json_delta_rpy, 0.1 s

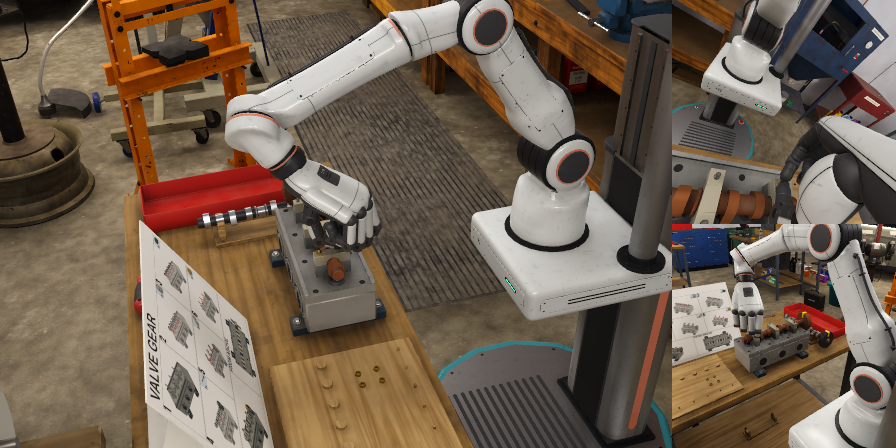R 517 92 152, 0 1 -100, -92 40 0, 0, tips 24 54 155, 26 80 157, 9 62 105, -14 57 94, -31 56 84. Base. Camera 758 1172 958, -17 -81 -56, -97 24 -5

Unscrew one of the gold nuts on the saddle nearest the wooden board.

{"arm": {"position": {"x": -0.6, "y": 0.0, "z": 0.4}, "rotation": {"roll": 0.0, "pitch": 0.0, "yaw": 5.3}, "thumb": {"thumb_x": 0.6, "thumb_y": 2.4, "thumb_z": -0.9}}}
